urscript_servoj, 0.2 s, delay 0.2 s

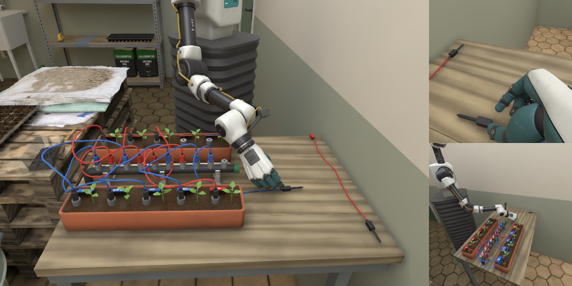R joints 19 17 67 30 -36 37, 595 -341 40, 39 51 -77, 80 -60 0, 9, tips 15 30 124, 15 63 126, 6 44 74, -10 40 66, -21 39 60. Torso joints 439. Base. Camera 922 -945 586, -60 60 -53, 70 71 1
servoj([0.3244, 0.3049, 1.1746, 0.5182, -0.6225, 0.6456])
rq_move(232)
set_thumb([0.015, 0.030, 0.124])
set_index([0.015, 0.063, 0.126])
set_middle([0.006, 0.044, 0.074])
set_ring([-0.010, 0.040, 0.066])
set_little([-0.021, 0.039, 0.060])
set_torso([0.439])
set_base([0.000, 0.000, 0.0000])

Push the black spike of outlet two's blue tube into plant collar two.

servoj([0.3400, 0.2957, 1.1336, 0.5494, -0.5987, 0.6116])
set_base([0.000, 0.000, -0.0002])
